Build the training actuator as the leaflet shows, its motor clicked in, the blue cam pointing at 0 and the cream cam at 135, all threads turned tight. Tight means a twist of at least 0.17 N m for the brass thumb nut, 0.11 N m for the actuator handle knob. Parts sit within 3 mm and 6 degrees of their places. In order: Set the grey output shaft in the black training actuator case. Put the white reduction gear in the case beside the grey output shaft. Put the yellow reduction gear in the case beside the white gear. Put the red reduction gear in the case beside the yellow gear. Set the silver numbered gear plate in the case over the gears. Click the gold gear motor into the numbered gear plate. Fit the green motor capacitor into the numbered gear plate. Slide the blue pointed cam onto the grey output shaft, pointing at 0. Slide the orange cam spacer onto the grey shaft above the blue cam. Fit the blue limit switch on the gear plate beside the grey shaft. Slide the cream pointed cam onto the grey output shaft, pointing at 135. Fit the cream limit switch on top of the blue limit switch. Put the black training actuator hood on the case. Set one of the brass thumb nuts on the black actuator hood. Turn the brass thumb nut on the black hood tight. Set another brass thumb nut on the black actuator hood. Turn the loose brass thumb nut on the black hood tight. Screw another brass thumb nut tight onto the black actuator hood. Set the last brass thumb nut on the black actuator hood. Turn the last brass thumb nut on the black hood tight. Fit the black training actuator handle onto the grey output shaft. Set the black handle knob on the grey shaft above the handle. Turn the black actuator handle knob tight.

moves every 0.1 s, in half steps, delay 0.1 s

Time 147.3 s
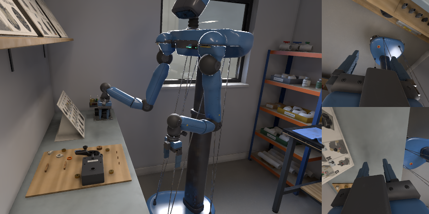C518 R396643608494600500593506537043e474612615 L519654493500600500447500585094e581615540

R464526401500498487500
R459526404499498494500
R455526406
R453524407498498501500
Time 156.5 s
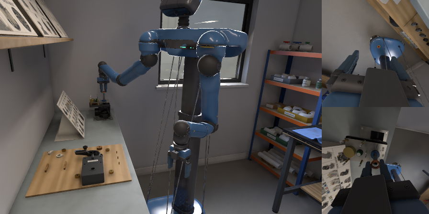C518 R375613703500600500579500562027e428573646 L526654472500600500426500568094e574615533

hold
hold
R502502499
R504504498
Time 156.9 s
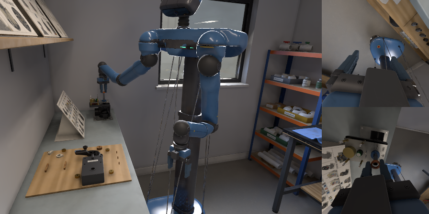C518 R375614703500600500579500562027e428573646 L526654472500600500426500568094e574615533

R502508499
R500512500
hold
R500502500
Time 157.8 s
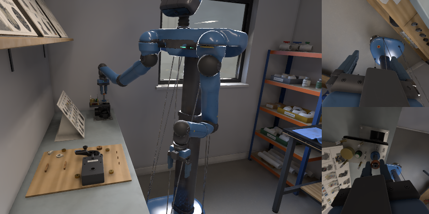C518 R375619703500600500579500562027e429575645 L526654472500600500426500568094e574615533

R500538500
R500538500
R500536500
R500530500
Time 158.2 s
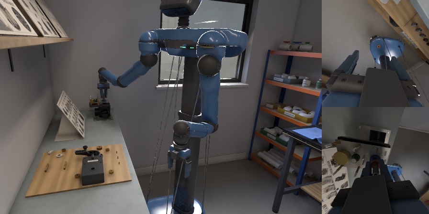C518 R375628703500600500579500562027e429576644 L526654472500600500426500568094e574615533

R500520500
R502510499
hold
R500500500
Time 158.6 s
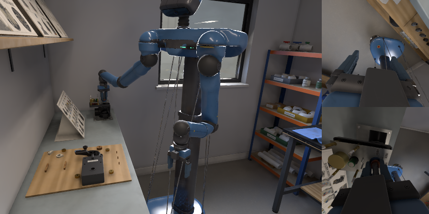C518 R376631703500600500579500562027e430577644 L526654472500600500426500568094e574615533

hold
R500500500500500500510
hold
hold
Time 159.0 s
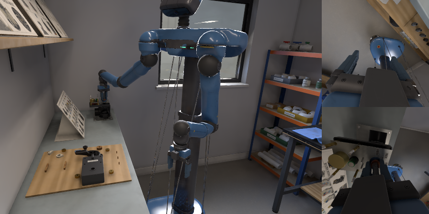C518 R376631703500600500579500562027e430577644 L526654472500600500426500568094e574615533

hold
hold
hold
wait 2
R500488500
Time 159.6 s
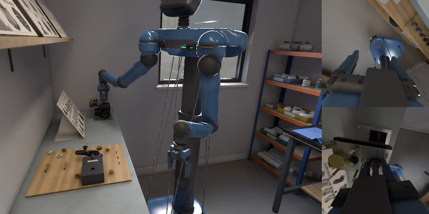C518 R376631703500600500579500562037e430577644 L526654472500600500426500568094e574615533

R500472500501500502500
R496440502509500509500
R496410500517500516500
R497400486519500519500
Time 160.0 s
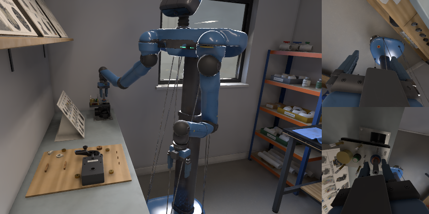C518 R375618704493600507579501562037e431580642 L526654472500600500426500568094e574615533

R497408465518500518511
R496436437516502517500
R496470414512504519500
R496502403507506517500
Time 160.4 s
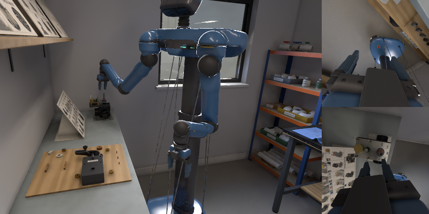C518 R374604691479596520579505561046e435591633 L526654472500600500426500568094e574615533

R499522399502506512500
R499530399498504510500
R499534399495502507500
R500534401494502505500
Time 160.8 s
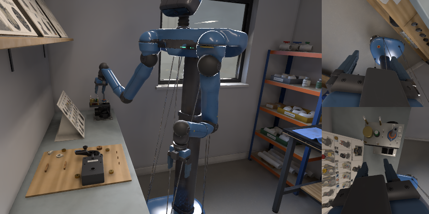C518 R374610669472594521581511558048e441603618 L526654472500600500426500568094e574615533

R502534400493504504500
R502534400492504502500
R502536400490504503500
R502536400489504501500
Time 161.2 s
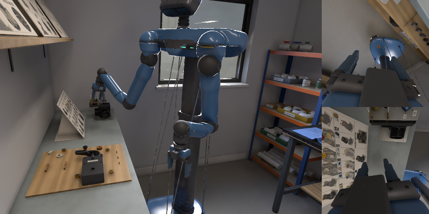C518 R374618646470594516582516555048e448609606 L526654472500600500426500568094e574615533

R502534400490502498500
R502532400489502497500
R502534400488504495500
R504534401488504495500
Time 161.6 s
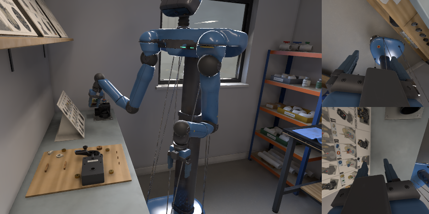C518 R374625624473596510584519551048e454613597 L526654472500600500426500568094e574615533

R504534401487504493500
R503534399489504492500
R504534401491502491500
R504534401492502489500
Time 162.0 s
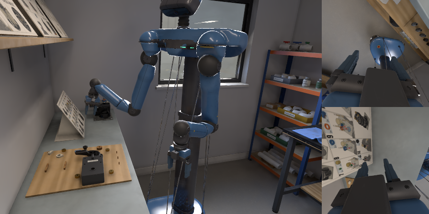C518 R375633602479598503586517547048e457614591 L526654472500600500426500568094e574615533

R504534401492504489500
R504534401493506488500
R504534401495504487500
R505532402497504486500
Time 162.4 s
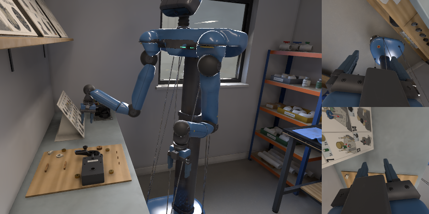C518 R376641579489599500589510543048e456614586 L526654472500600500426500568094e574615533

R505532402497504486500
R505532402500504487500
R503532403501506488500
R502532404
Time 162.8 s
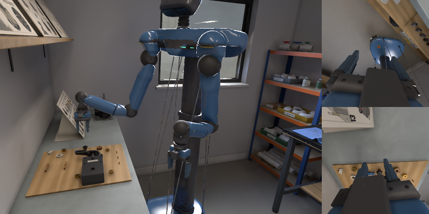C518 R377648557499600500592501540048e451612579 L526654472500600500426500568094e574615533

R501532407499504498500
R502534413
R501536425498504501500
R501532450
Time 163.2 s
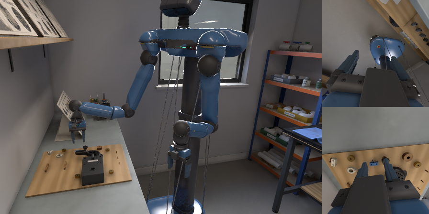C518 R377656538500600501593500537048e448610572 L526654472500600500426500568094e574615533

R499526473
R500522491
R501516497
R501508502
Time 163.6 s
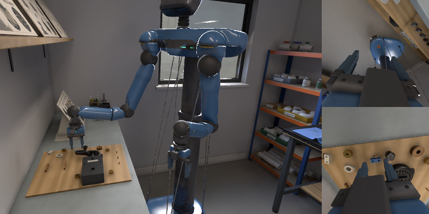C518 R377661535500600500593500537048e448609571 L526654472500600500426500568094e574615533

hold
hold
hold
R501516502500502500493
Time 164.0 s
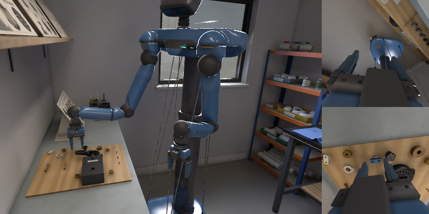C518 R377661535500600500593500537048e448609571 L526654472500600500426500568094e574614533

R501530502500504500500
R505542504
R505552504
R499552503496502502460
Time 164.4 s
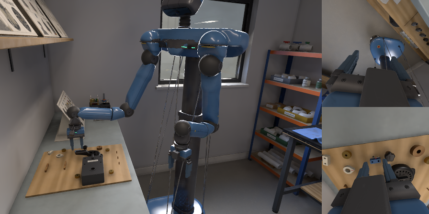C518 R378662535501600502594499535041e446608570 L528654472499600500426500568094e574614533

R499552503496502502460
hold
hold
R493506499500500500505 L493500499
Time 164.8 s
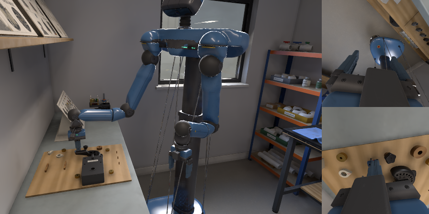C518 R378665535501600502594498534000e447609571 L527654472500600500426500568094e574615533

hold
hold
R499508503500500500500
hold
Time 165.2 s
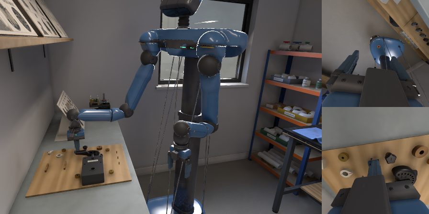C518 R378665535502600502594497534001e447609570 L527654472500600500426500568094e574615533

R499506503
hold
R501502502
hold
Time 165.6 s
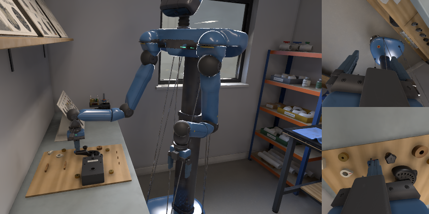C518 R378665535502600502594497534001e447609571 L527654472500600500426500568094e574614533

R498498501500500500540
R494492501497498504540
R489486501496498505540
R492490502496498502540
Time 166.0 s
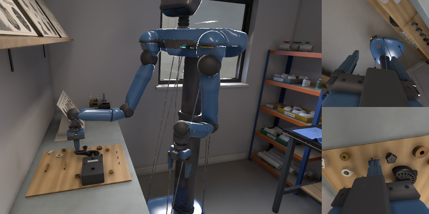C518 R377664535500600501594499535007e448609571 L526654472500600500426500568094e574614533

R498496501500500500537 L500500500
R500498500
hold
hold
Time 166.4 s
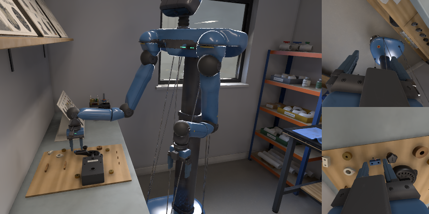C518 R376663535500600501594499535044e447609571 L526654472500600500426500568094e574614533

R500504500
R500518500498500501500
R500532500
R500524500
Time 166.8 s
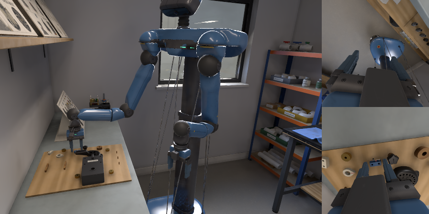C518 R376667535500600500594500535044e448609571 L526654472500600500426500568094e574614533

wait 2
R502500499500500500460
R502500499500500500460
R500500500500500500460
hold
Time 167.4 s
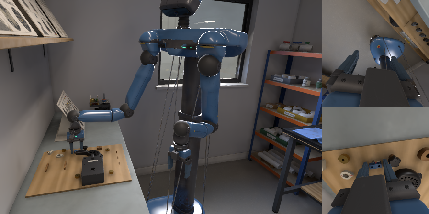C518 R376668535500600500594500535044e448609571 L526654472500600500426500568094e574614533

R500500500500500500462
hold
hold
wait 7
R500492500
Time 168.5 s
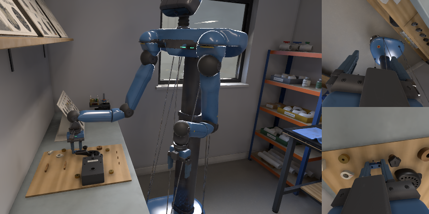C518 R376668535500600500594500535033e447609571 L526654472500600500426500568094e574614533

R500478500
R500442500
R499406503
R499394516498500505500
